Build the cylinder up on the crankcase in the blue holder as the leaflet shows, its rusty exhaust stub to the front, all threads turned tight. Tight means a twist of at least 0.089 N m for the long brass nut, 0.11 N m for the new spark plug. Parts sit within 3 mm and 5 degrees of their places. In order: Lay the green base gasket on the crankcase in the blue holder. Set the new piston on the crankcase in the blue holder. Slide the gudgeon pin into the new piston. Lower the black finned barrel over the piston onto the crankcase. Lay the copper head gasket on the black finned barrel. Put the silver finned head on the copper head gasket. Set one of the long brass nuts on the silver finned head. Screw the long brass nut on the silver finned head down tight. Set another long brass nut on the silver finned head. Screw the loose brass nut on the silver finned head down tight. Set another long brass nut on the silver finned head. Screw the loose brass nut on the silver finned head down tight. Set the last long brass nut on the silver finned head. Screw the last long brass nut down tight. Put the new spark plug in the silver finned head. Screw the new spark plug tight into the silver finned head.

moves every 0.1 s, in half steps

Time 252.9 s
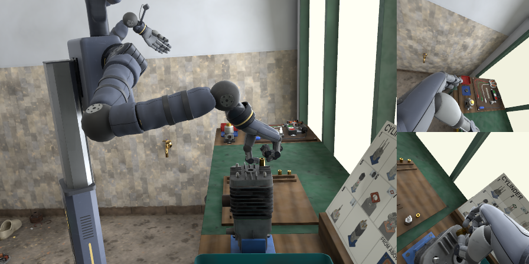C515 R536587471500600500593500536010t517529606i518564608m507544574r490541564l479539559e436550462 L457509719582554483502468405096t515512623i521394624m504394625r487393622l472396602e358527715

R504502502502404501500
R504502502500400500500r500499501
R501500503500398500500r500499501
R500498504500396500500 L499500502
R501498503501404498500e581446500
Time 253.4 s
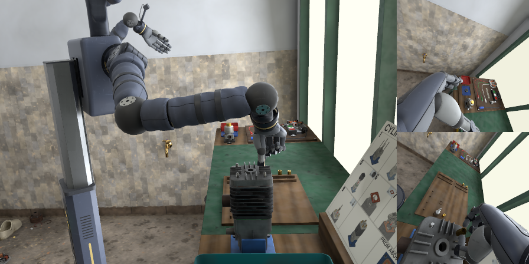C515 R537587472500600500525500597010t517529606i518564608m507544574r490540566l479539559e457547463 L458509719582554483502468405096t515512623i521394624m504394625r487393622l472396602e359527715

R500498500501444498500
R500500500500482500500
hold
hold
R498500499 L498500499
